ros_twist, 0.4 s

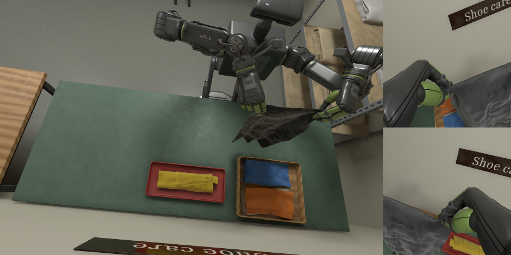R 475 -49 457, 26 51 -82, 95 3 32, 0, tips 13 43 124, 24 48 125, 7 50 127, -10 43 56, -22 42 51. L 468 157 455, 33 -35 -88, -94 0 -35, 0, tips 14 -45 124, 24 -49 125, 6 -50 126, -10 -43 56, -22 -42 51. Base. Camera 765 -301 1005, -34 4 -94, -10 99 8

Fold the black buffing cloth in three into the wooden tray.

right_twist: {linear: {x: 0.000, y: -0.001, z: 0.000}, angular: {x: 0.00, y: 0.00, z: 0.00}}
right_gripper: {position: 0.000}
right_thumb: {thumb_x: 0.000, thumb_y: 0.000, thumb_z: 0.000}
right_index: {index_x: 0.000, index_y: 0.000, index_z: 0.000}
right_middle: {middle_x: 0.000, middle_y: 0.000, middle_z: 0.000}
right_ring: {ring_x: 0.000, ring_y: 0.000, ring_z: 0.000}
right_little: {little_x: 0.000, little_y: 0.000, little_z: 0.000}
left_twist: {linear: {x: 0.000, y: -0.001, z: 0.000}, angular: {x: 0.00, y: 0.00, z: 0.00}}
left_gripper: {position: 0.000}
left_thumb: {thumb_x: 0.000, thumb_y: 0.000, thumb_z: 0.000}
left_index: {index_x: 0.000, index_y: 0.000, index_z: 0.000}
left_middle: {middle_x: 0.000, middle_y: 0.000, middle_z: 0.000}
left_ring: {ring_x: 0.000, ring_y: 0.000, ring_z: 0.000}
left_little: {little_x: 0.000, little_y: 0.000, little_z: 0.000}
cmd_vel: {linear: {x: 0.004, y: 0.178}, angular: {z: 0.001}}
